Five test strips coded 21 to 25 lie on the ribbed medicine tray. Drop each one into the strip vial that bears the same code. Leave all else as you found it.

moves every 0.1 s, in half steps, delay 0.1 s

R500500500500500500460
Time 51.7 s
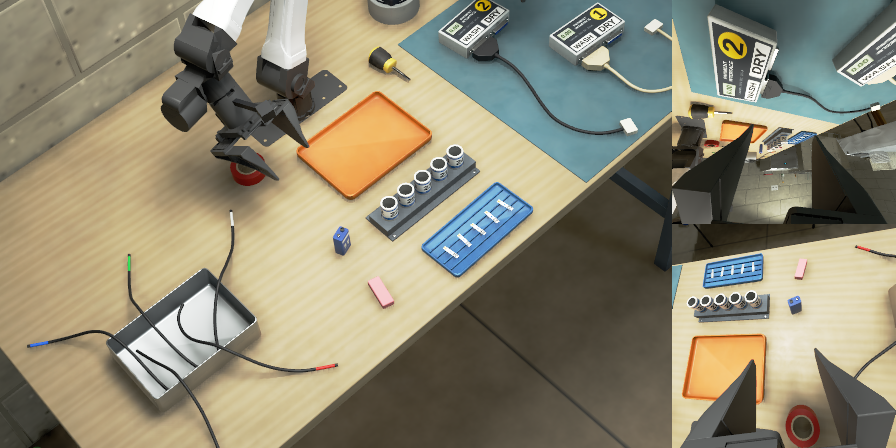C555 R450857533548580463436502423075 L546857617483579441582479447075

R511500500497494501460
R528500500494486504460
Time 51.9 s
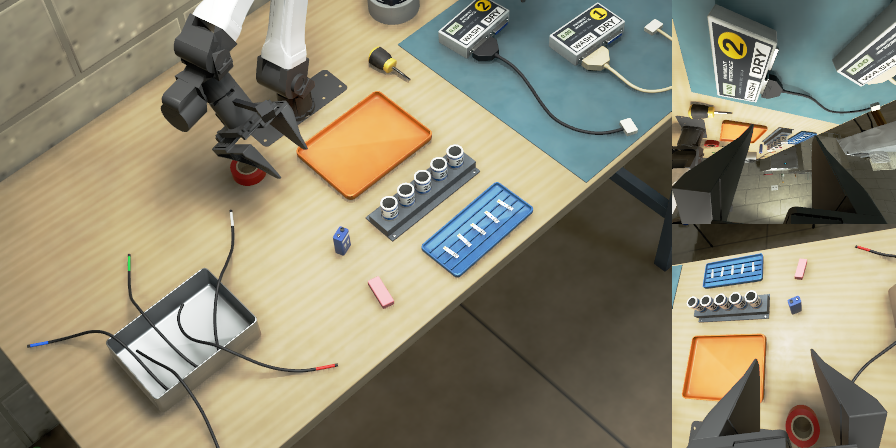C555 R450857533548580463436502423055 L546857617483579441582479447075

R548498499488474508472
R562498496484462513500
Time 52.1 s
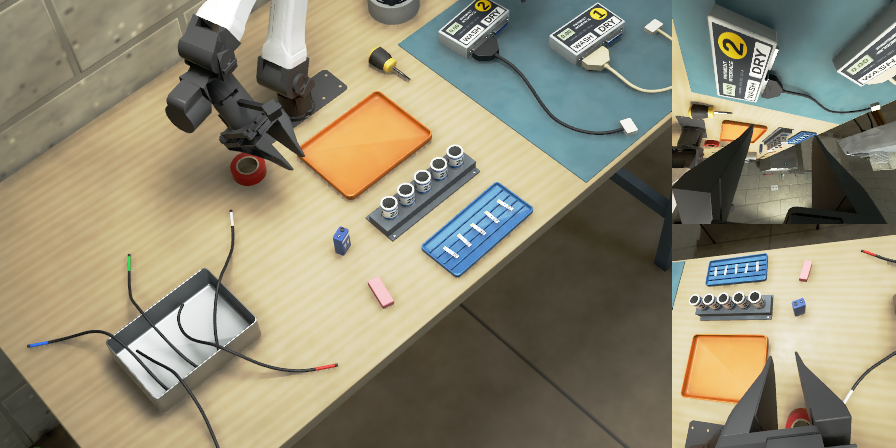C555 R453857533548580464440500420018 L546857617483579441582479447075

R569498494478452519500
R571500493474442522500
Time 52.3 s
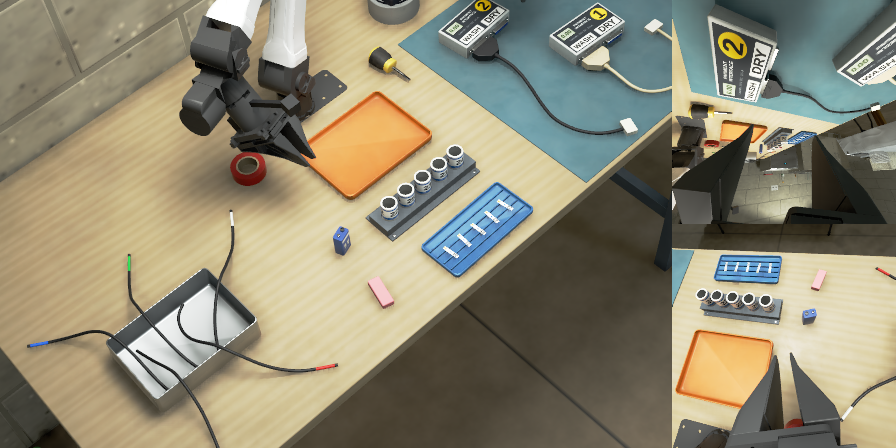C555 R460856532550580466452493413016 L546857617483579441582479447075

R573500493472436524500
R574502496471432525500
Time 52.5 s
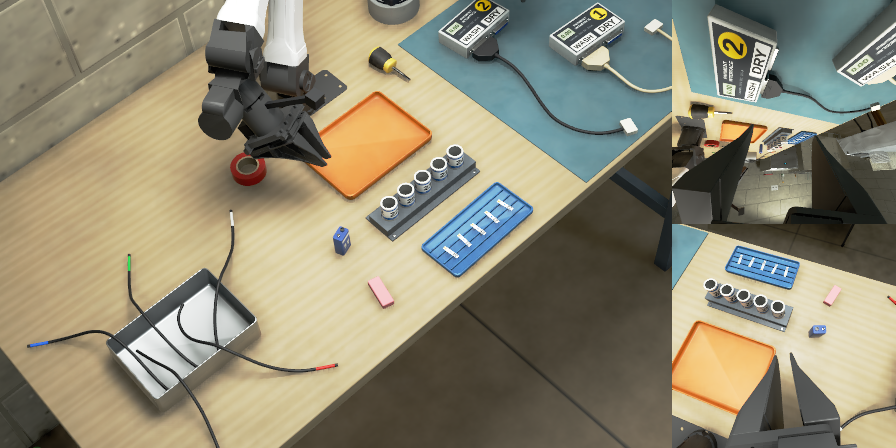C555 R466856532550580469470482406016 L546857617483579441582479447075

R577504495469432525500
R578504493469432525500
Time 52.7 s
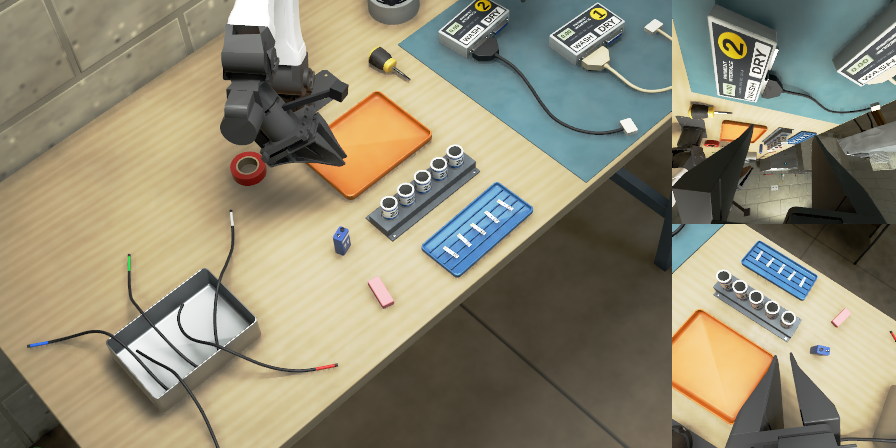C555 R474856531551582472492472404016 L546857617483579441582479447075

R576502490469432525500
R574502490471432525500
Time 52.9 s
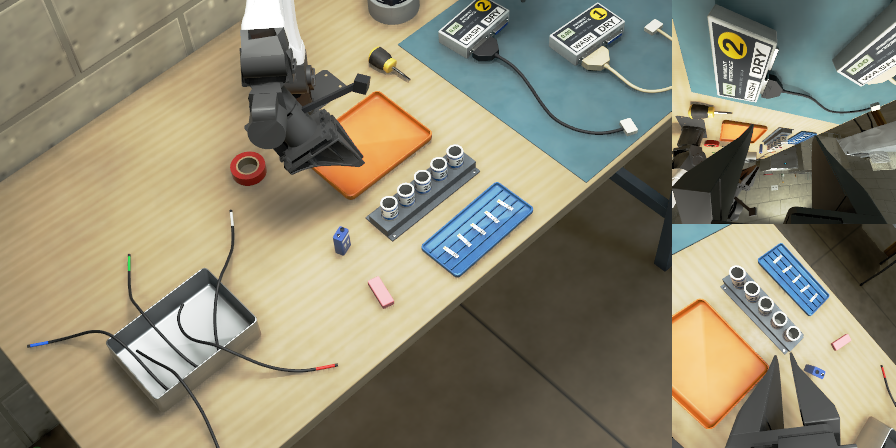C555 R481857531550583475516463408016 L546857617483579441582479447075

R576504490471432525500
R578504493471432525500
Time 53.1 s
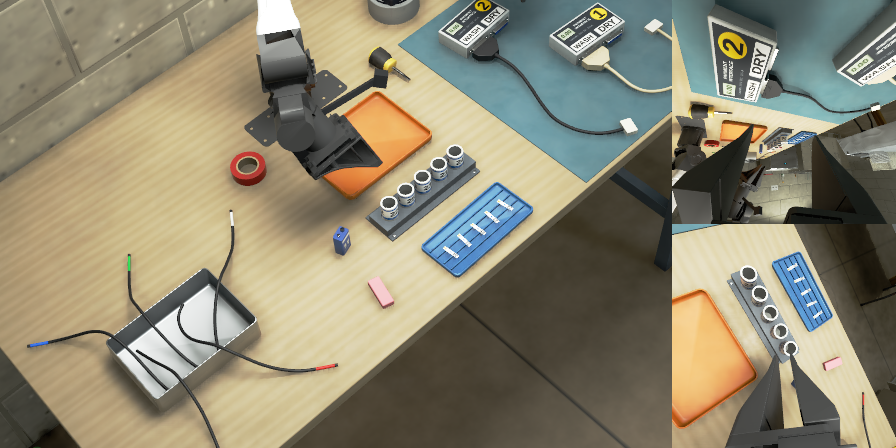C555 R488857530549585478538457418016 L546857617483579441582479447075

R577506495469432525500
R575508494469432525500
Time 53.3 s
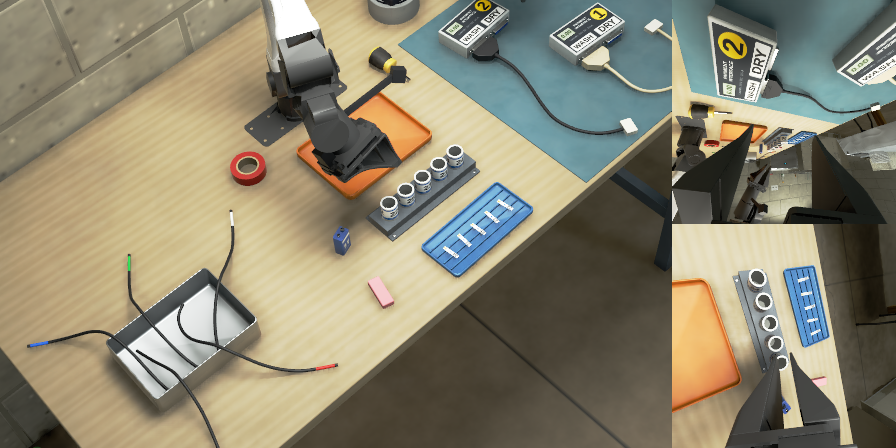C555 R496857529546587481558454433016 L546857617483579441582479447075

R574510492471432525500
R574510492472434524500
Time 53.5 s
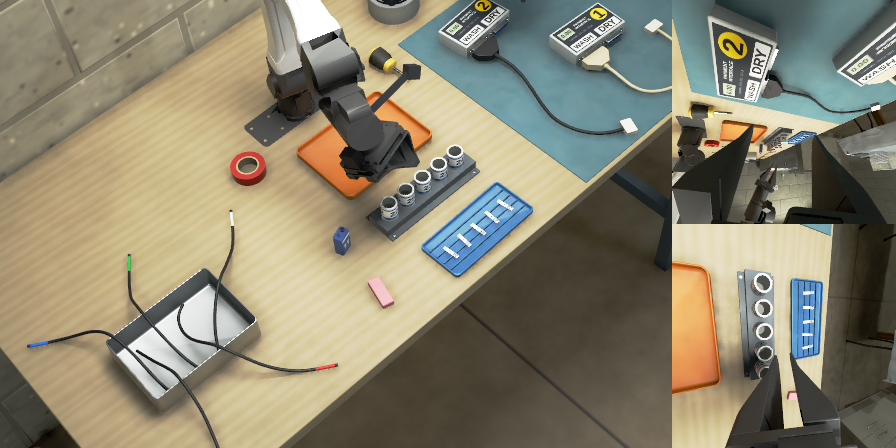C555 R503858529543588482575454452016 L546857617483579441582479447075

R573510493472432524500
R572512497471432525500
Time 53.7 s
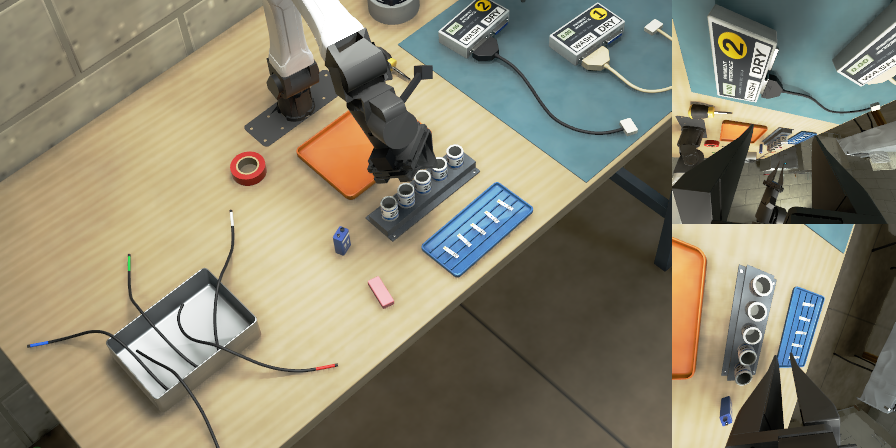C555 R510859528541590483586456474016 L546857617483579441582479447075

R572516497471432525500
R572520497471434525500
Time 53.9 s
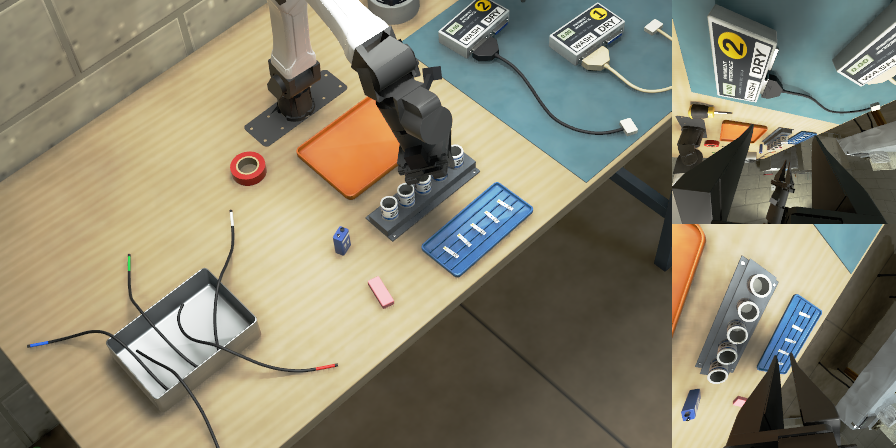C555 R517860527537591483592462498016 L546857617483579441582479447075

R569526498471432525500
R569532498471432525500
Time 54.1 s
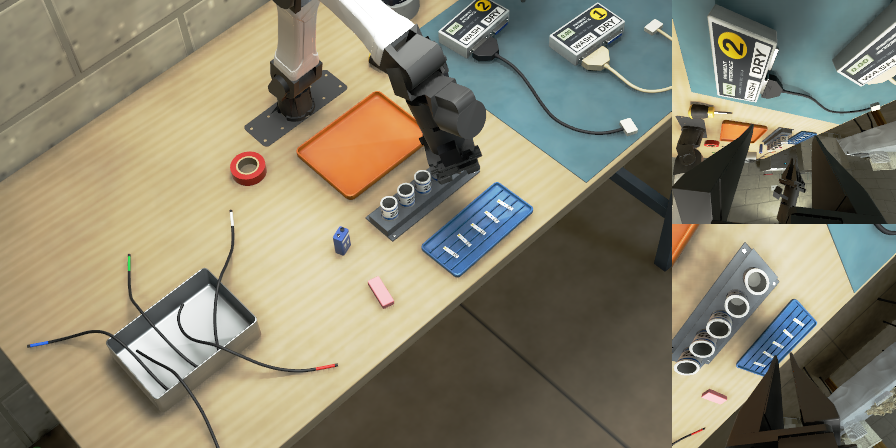C555 R524862527534592482593470521016 L546857617483579441582479447075

R566538500474436524500
R562542500477442521500
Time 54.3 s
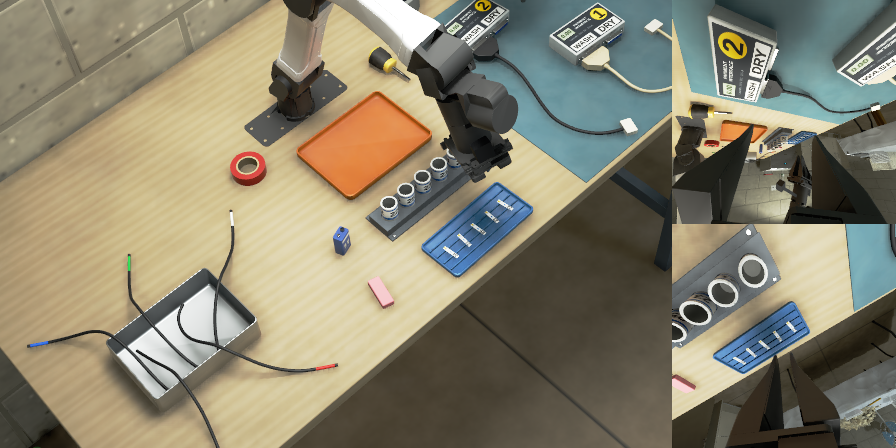C555 R530865526531593480588480543016 L546857617483579441582479447075

R551542500480450518500
R536540501484460515500
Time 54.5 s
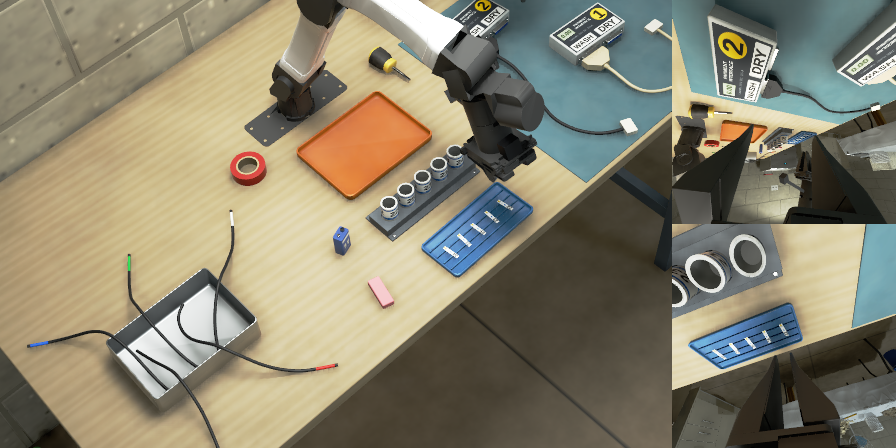C555 R536869526529593479580489559016 L546857617483579441582479447075

R523532500487470512500
R513522499491480507500
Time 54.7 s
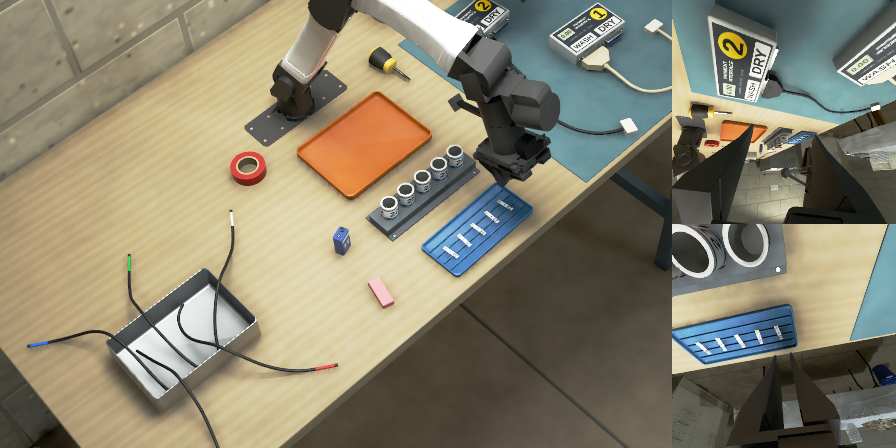C555 R539872527527594477572496569016 L546857617483579441582479447075

R507512498494488504500
R504506500
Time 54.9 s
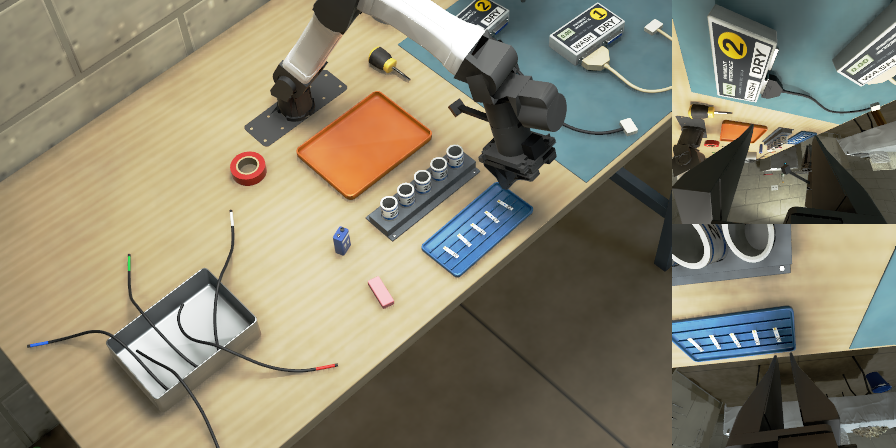C555 R540874527526594477568499573016 L546857617483579441582479447075

hold
R501504498
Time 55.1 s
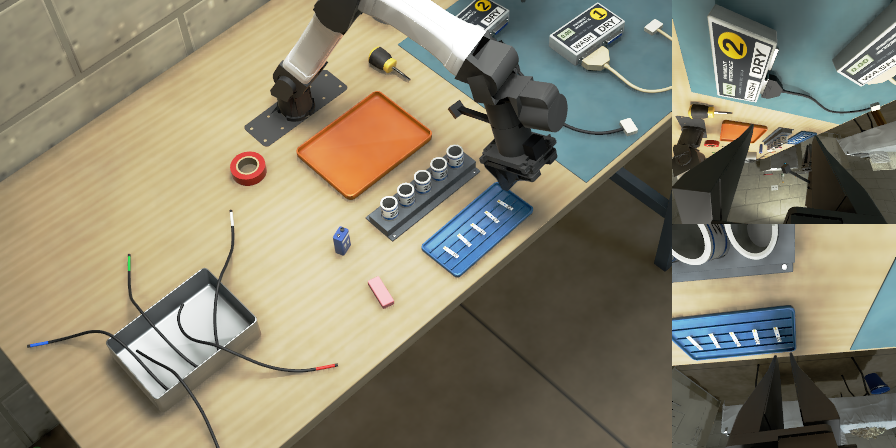C555 R540874527526594477568499574016 L546857617483579441582479447075

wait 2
R501504498
R498512495
R494522493498502499500
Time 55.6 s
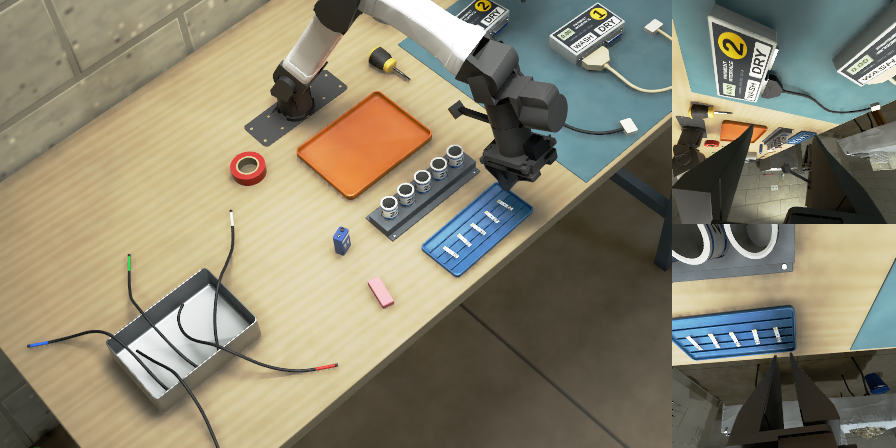C555 R540874527526594477568499574016 L546857617483579441582479447075

R494528493499502497500
R494530493500502496500
